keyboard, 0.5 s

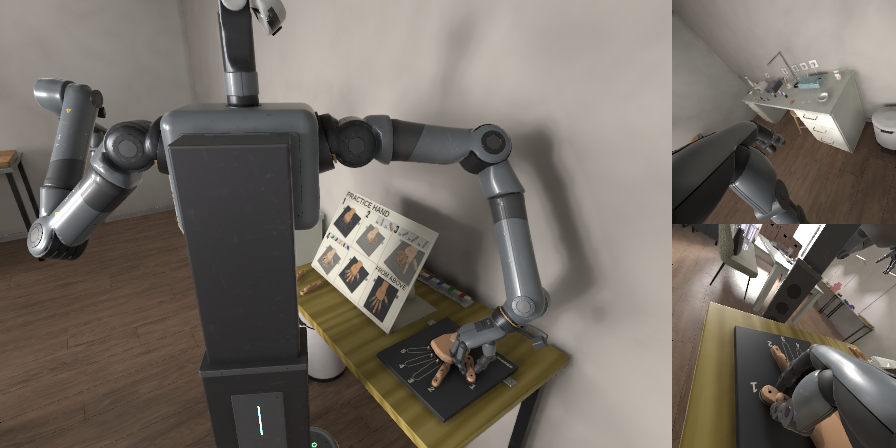R 329 682 661, 0 100 0, -99 0 13, 13, tips 18 32 123, 25 61 125, 6 61 124, -14 43 56. L -663 276 1028, 0 100 0, 10 0 -99, 96, tips 17 13 122, 29 -106 123, 6 -107 125, -18 -107 121. Base. Camera 716, 0 42 91, 100 0 0

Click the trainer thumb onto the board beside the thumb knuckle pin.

R> r1 x13
